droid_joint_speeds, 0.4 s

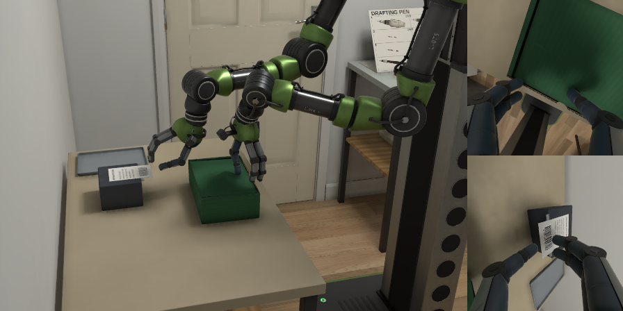R joints -18 24 68 -3 -84 18, 708 -59 105, 74 0 -67, 67 0 74, 23, tips 0 -20 145, 12 20 147, -12 19 147. L joints -22 5 98 20 -81 129, 489 49 96, 0 21 -98, 31 -93 -20, 69, tips 0 43 146, 12 -43 146, -12 -43 147. Torso joints 718. Base. Camera 836 1301 754, -22 -88 -42, -97 24 0

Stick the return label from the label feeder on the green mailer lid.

[-0.01, -0.10, -0.13, -0.11, 0.57, 0.05, 0.82, 0.000, 0.000, 0.000, 0.000, 0.000, 0.000, 0.000, 0.000, 0.000, 0.07, 0.01, 0.13, 0.07, -0.14, -0.06, 0.66, 0.000, -0.041, -0.001, 0.000, 0.037, 0.000, 0.000, 0.036, 0.000, 0.000, 0.000, 0.000, 0.000]
